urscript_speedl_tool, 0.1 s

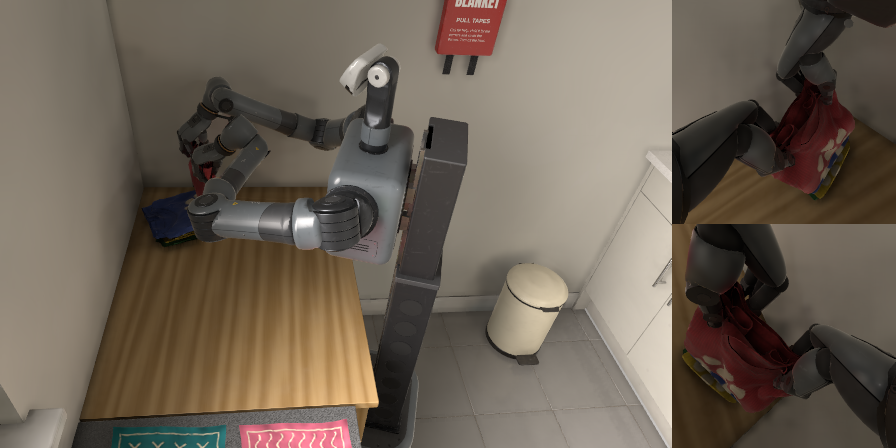R -372 935 1397, -3 98 17, -80 8 -60, 3, tips 16 34 124, 24 53 126, 6 54 126, -13 48 121. L -316 936 1303, -3 98 17, 100 3 -1, 4, tips 16 -32 124, 24 -52 126, 6 -53 126, -13 -49 121. Base. Camera 1156, 5 65 76, 100 -8 0

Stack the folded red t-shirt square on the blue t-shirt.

speedl(in_tool([0.012, -0.050, 0.039, 0.03, -0.03, -0.05]), a=5) # right
rq_move(255) # right
set_thumb([0.000, 0.000, 0.000]) # right
set_index([0.000, 0.000, 0.000]) # right
set_middle([0.000, 0.000, 0.000]) # right
set_ring([0.000, 0.000, 0.000]) # right
speedl(in_tool([0.020, 0.046, 0.036, 0.00, 0.00, 0.00]), a=5) # left
rq_move(255) # left
set_thumb([0.000, 0.000, 0.000]) # left
set_index([0.000, 0.000, 0.000]) # left
set_middle([0.000, 0.000, 0.000]) # left
set_ring([0.000, 0.000, 0.000]) # left
set_base([0.000, 0.000, 0.00])
